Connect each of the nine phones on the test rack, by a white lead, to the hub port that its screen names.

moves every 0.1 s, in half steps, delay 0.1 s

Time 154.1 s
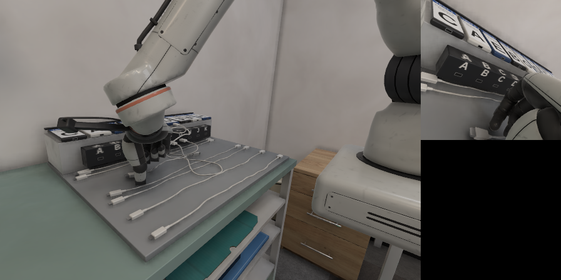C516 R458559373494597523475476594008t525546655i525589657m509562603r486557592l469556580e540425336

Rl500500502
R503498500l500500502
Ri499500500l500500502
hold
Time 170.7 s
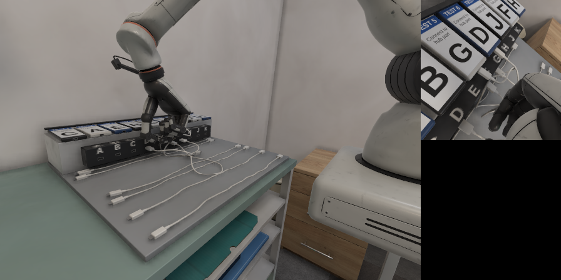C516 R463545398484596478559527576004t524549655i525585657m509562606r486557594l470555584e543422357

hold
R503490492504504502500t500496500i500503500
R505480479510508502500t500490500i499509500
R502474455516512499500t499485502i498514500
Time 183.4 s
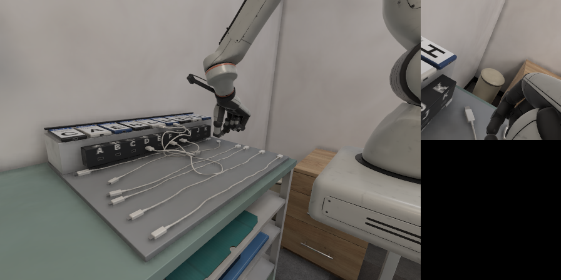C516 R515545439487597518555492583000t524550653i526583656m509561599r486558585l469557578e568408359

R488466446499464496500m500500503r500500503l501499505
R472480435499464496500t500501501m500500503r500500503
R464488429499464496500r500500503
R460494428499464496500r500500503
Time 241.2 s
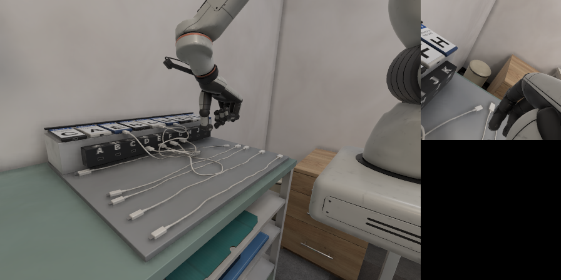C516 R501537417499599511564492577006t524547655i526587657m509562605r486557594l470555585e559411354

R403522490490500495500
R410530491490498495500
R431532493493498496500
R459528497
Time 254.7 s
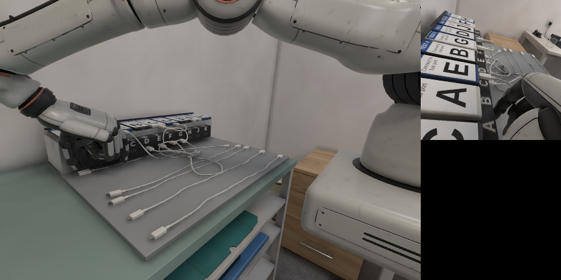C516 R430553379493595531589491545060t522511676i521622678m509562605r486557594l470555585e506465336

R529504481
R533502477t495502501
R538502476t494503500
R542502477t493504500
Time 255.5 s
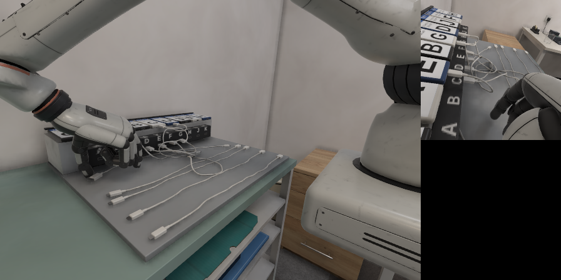C516 R443553372492595531589493545061t523509677i521622678m509562605r486557594l470555585e513447332

R549502485
R542500486
R530494488t495504500
R520478492
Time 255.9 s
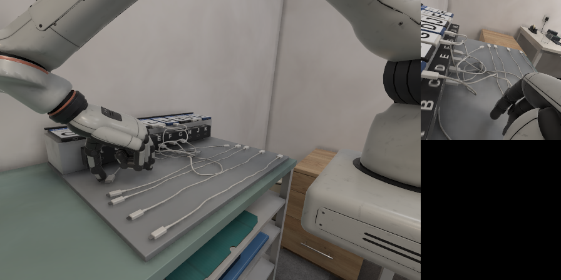C516 R451553368492595531589493545059t519511676i521622678m509562605r486557594l470555585e517441331

R511460495t501501500
R509456497t504498500
R509464497t505497500
R509480497
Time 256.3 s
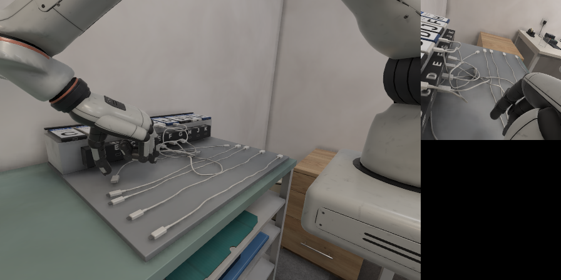C516 R454546367493595531589492546058t519513676i521622678m509562605r486557594l470555585e520436330

hold
hold
hold
R496502504500496500500t500504500i500498500
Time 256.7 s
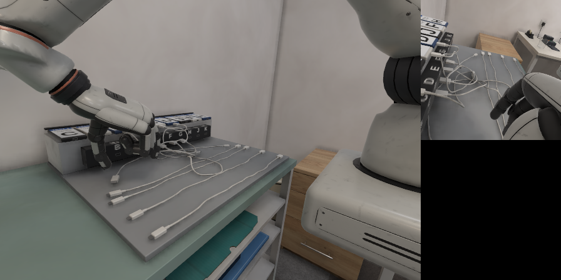C516 R454544367494595531589491545059t521511676i521622678m509562605r486557594l470555585e520436330

R489504505499490501500t500506500i500496500
R478508509497484500500i500496500
R470510515496478498500t500505500i500496500
R465512519494472497500t501504500i500495500
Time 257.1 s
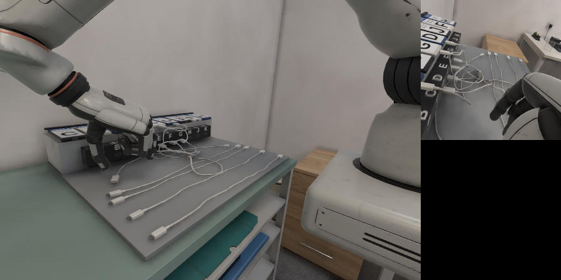C516 R450546368491595529584491553052t521516676i521618678m509562605r486557594l470555585e519437331

R465512519494470497500t501504499
R465512519493472498500t500504496i500495496
R467512517493474498500t500504494i500495493
R474508513496480498500t500503493i500495491
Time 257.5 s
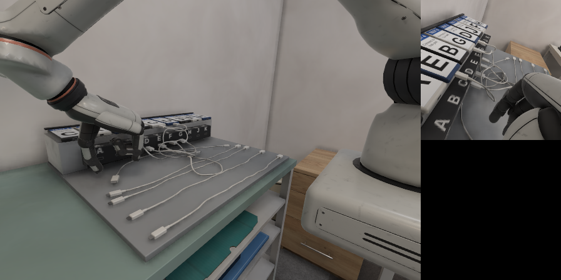C516 R443549372489597523573492568045t522521675i521613677m509562605r486557594l470555585e518439332

R484504507499486501500t500501498i500496491
R493500504t500497504i501496491
Rt500499503i501496491
R503498500500500500500t500504494i501496491
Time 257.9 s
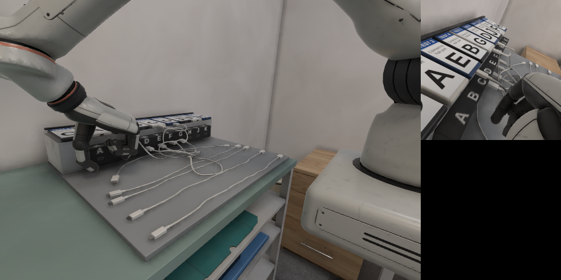C516 R438550374488597520565493576040t522522673i522605664m509562605r486557594l470555585e518439332

Rt500507487i501496494
Ri501496497
Rt501503490i501496499
R501500501t502504493i501495500
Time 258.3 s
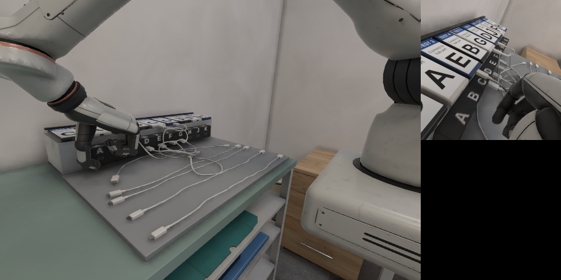C516 R438551374488597520565493576030t522529661i523599656m509562605r486557594l470555585e518439332

R496508507i500495500
R490520510t500504497i500495500
R488532511t500503499i500495500
R493536510t500503500i500495500
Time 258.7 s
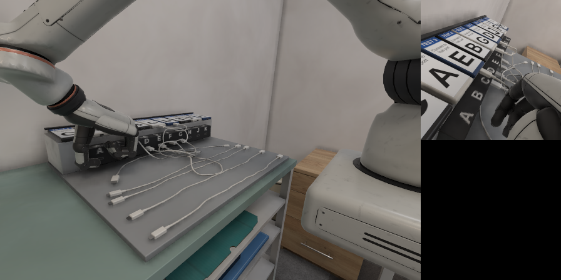C516 R437554375488597520565492576023t523534655i524594656m509562605r486557594l470555585e515443333

R500530506t501506500i500495500
R507520502i501495500
R516508496t501505500i501495500
R526504495t501504500i501495500
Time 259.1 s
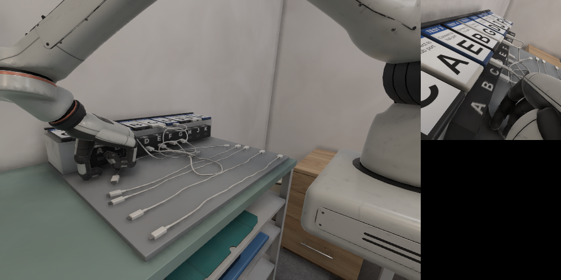C516 R436560376488597520565493576015t525538654i525588657m509562605r486557594l470555585e514445333

R537504493t499504500i500495500
R543504493t498504500i500495500
R547502492t498504501i500495500
R546502490t498504501i500495501
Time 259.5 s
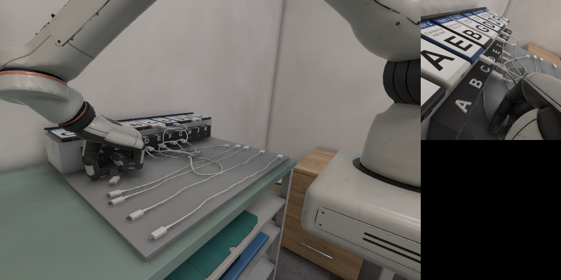C516 R442560375487597520565493576008t526542654i526582656m509562605r486557594l470555585e517441333

R547502489t499504501i501496501
R546502490t499505500i501495500
R538500491t499505500i501495500
R530494494t499505500i500496500
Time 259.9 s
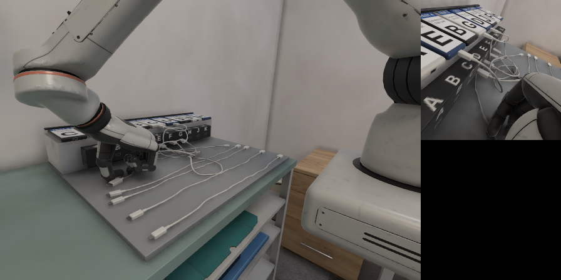C516 R451560373487597520564493576000t526548654i527574656m509562605r486557594l470555585e522434332

R516478496t499505500i500497499
R504464499t500505500i500498499
R503460500t500505500
R503466500t500505500
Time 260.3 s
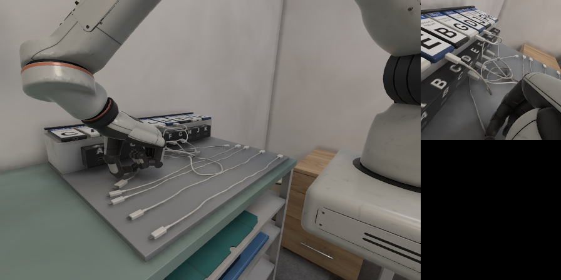C516 R453555372487597520564493576000t525553655i527572656m509562605r486557594l470555585e525431332

R503480500t500506500
Rt500502499i500500499r500500499
Rt500502498m500500497r500500496l500501497
Rm500500496
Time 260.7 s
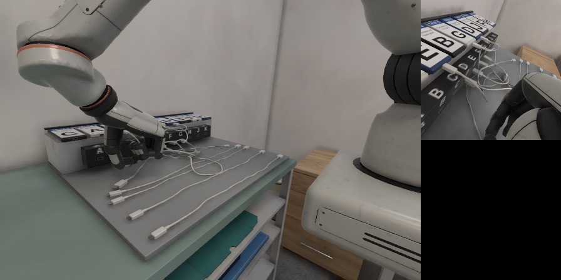C516 R454552372488597520565493576000t524556656i527573657m509562605r486557594l470555585e526430332

hold
R503498500500494500500t501499499i500502500m499500499l501499500
R503498500499486499500t500495499i499508500m499500502r500500502l501499502
R501498499500478497500t500493500i498511500m499500503r500500503l500500502
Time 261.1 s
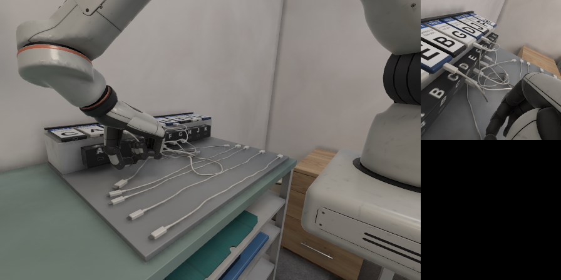C516 R454552372488597519562493578000t524555654i527574656m509562602r486557591l470556582e527429331

R501498499500470497500m500500503l500500502
R501498499500466497500m500500502
R503498500500464494500i500502500
R503498500500462494500
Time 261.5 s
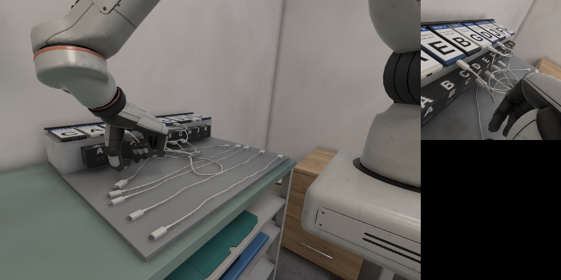C516 R453552371487598516542491590003t524549655i525584656m509562605r486557593l470556584e531424331

R501498499500464497500
R503496497500464497500
R504496499502464496500
R503496500502464496500
